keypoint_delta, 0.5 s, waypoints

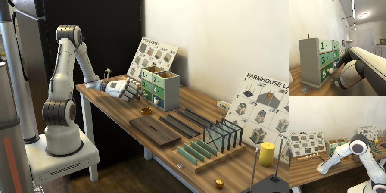R -44 651 1544, 80 59 11, 47 -51 -72, 21, tips 21 37 177, 21 96 178, 9 61 105, -14 57 94, -30 55 84. Base. Camera 694, -1 39 92, 100 2 0

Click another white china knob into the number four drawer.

R480453543471531465483523505t500500500i500499500m500500501r500500500l500500500 B500500500
